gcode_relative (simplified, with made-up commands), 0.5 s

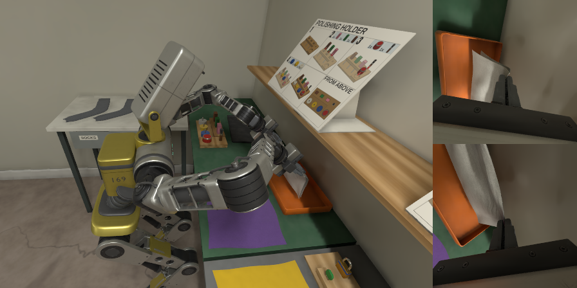R 565 -162 167, 81 -5 -58, 58 -4 81, 3. L 577 49 169, 81 -5 -58, 58 -4 81, 2. Base. Camera 95 -673 661, 22 80 -55, 97 -22 8

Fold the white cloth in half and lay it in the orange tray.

T1 G91 G1 X4.2 Y-3.2 Z-0.5 A0.1 B-1.0 C0.3 S5.8
T2 G91 G1 X4.3 Y-3.1 Z0.0 A0.1 B-1.1 C-0.3 S2.3
